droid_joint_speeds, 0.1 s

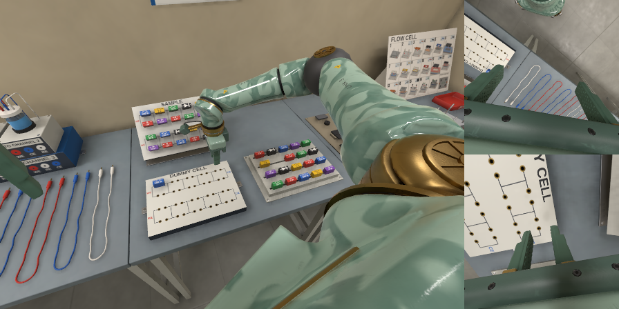R joints 91 53 -114 88 -112 76 -50, 478 -344 87, 0 0 -100, 90 -43 0, 28. L joints 139 25 -107 111 161 -98 106, 340 76 414, 0 0 -100, 0 100 0, 110. Torso joints 438. Base. Head -44 46. Camera 94 -56 597, 50 -48 -72, -69 -72 0

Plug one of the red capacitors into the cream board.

[0.03, 0.53, -0.06, 0.11, 0.00, -0.05, -0.41, 0.75, 0.00, 0.00, 0.00, 0.00, 0.00, 0.00, 0.00, 0.00, 0.000, 0.000, 0.000, 0.00, 0.00, 0.00]
